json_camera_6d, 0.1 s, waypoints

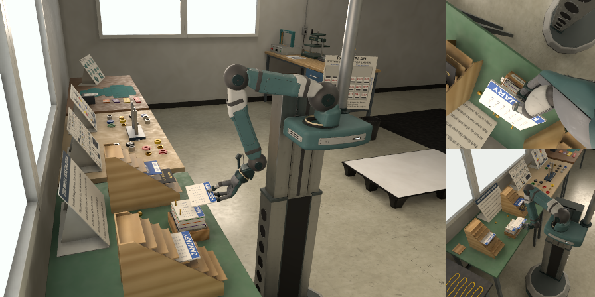R -52 184 1557, -98 18 -7, 12 86 49, 0, tips 15 40 124, 21 54 124, 4 54 125. Base. Camera 1750, 2 -92 -38
{"arm": {"position": [-0.052, 0.184, 1.557], "rotation": [-0.151, -0.471, 0.869, 0.122, 0.864, 0.489], "gripper": 0.000, "thumb": [0.015, 0.040, 0.124], "index": [0.021, 0.054, 0.124], "middle": [0.004, 0.054, 0.125]}, "base": [0.000, 0.000, 0.000]}

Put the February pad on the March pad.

{"arm": {"position": [-0.079, 0.185, 1.532], "rotation": [-0.163, -0.469, 0.868, 0.138, 0.860, 0.491], "gripper": 0.000, "thumb": [0.016, 0.057, 0.116], "index": [0.020, 0.045, 0.121], "middle": [0.004, 0.050, 0.123]}, "base": [-0.001, 0.000, 0.000]}
